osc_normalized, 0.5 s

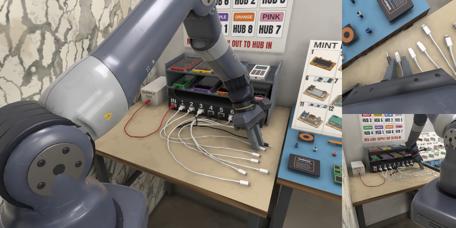R 440 -407 15, -28 -33 -90, -77 64 0, 19. Base. Camera -161 -204 471, 87 10 -49, 7 -100 -7

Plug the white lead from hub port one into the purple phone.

[-0.016, -0.017, -0.007, 0.001, -0.003, 0.003, 1.00, 0.000, 0.000, 0.000]
